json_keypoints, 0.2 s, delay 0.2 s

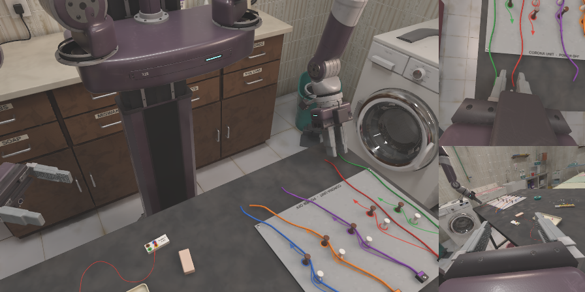R 253 -348 995, 62 78 -7, 78 -62 -2, 94. L 363 330 909, 54 -5 -84, -9 -100 0, 26. Base. Camera 762 -257 1475, -66 37 -66, 49 87 0
{"right": {"points": [178.7, -441.7, 1003.3, 208.0, -312.3, 996.2, 297.5, -382.9, 993.6]}, "left": {"points": [297.9, 335.2, 1010.0, 360.4, 307.0, 908.9, 364.6, 352.4, 909.2]}, "base": [0.0, 0.0, 0.000]}

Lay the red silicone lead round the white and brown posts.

{"right": {"points": [179.7, -441.6, 1003.1, 208.9, -312.2, 996.0, 298.4, -382.8, 993.3]}, "left": {"points": [316.7, 330.1, 980.5, 379.2, 301.9, 879.5, 383.4, 347.3, 879.7]}, "base": [0.0, 0.1, 0.000]}
